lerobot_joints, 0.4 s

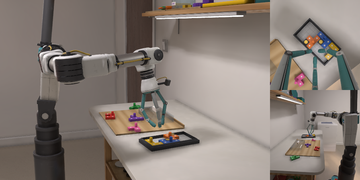R joints 106 80 -95 109 -99 86 -1, 513 -413 77, 21 -11 -97, -86 -50 -13, 26, tips 0 -19 199, 17 10 199, -17 10 199. Torso joints 252. Camera 201 -1790 506, 15 97 -19, 99 -15 -1
{"j1.pos": 106.4, "j2.pos": 80.3, "j3.pos": -94.6, "j4.pos": 109.1, "j5.pos": -98.7, "j6.pos": 86.0, "j7.pos": -0.8, "grip.pos": 15, "thumb_x.pos": 0.0, "thumb_y.pos": -18.8, "thumb_z.pos": 199.1, "index_x.pos": 16.6, "index_y.pos": 10.0, "index_z.pos": 199.4, "middle_x.pos": -16.8, "middle_y.pos": 9.8, "middle_z.pos": 199.3, "t1.pos": 251.9}

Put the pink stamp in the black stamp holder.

{"j1.pos": 110.4, "j2.pos": 75.1, "j3.pos": -98.6, "j4.pos": 120.1, "j5.pos": -92.8, "j6.pos": 87.4, "j7.pos": 18.8, "grip.pos": 15, "thumb_x.pos": 0.0, "thumb_y.pos": -18.4, "thumb_z.pos": 199.1, "index_x.pos": 16.7, "index_y.pos": 10.2, "index_z.pos": 199.3, "middle_x.pos": -17.2, "middle_y.pos": 9.8, "middle_z.pos": 199.3, "t1.pos": 249.7}
